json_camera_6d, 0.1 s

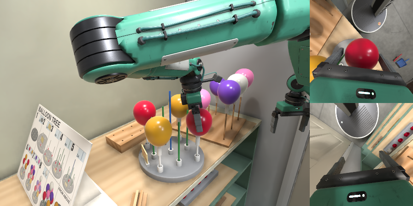R 556 110 817, 5 92 39, -100 5 1, 110. L 161 66 725, 24 91 34, -15 38 -91, 110. Base. Camera 569, -5 -92 -39
{"right": {"position": [0.556, 0.110, 0.817], "rotation": [0.009, 0.393, -0.919, -0.999, 0.048, 0.010], "gripper": 0.110}, "left": {"position": [0.161, 0.066, 0.725], "rotation": [0.961, -0.167, -0.222, -0.145, 0.377, -0.915], "gripper": 0.110}, "base": [0.000, 0.000, 0.000]}

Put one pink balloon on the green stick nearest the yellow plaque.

{"right": {"position": [0.556, 0.110, 0.817], "rotation": [0.009, 0.393, -0.919, -0.999, 0.048, 0.010], "gripper": 0.110}, "left": {"position": [0.162, 0.056, 0.721], "rotation": [0.961, -0.167, -0.222, -0.145, 0.378, -0.914], "gripper": 0.110}, "base": [0.000, 0.000, 0.000]}
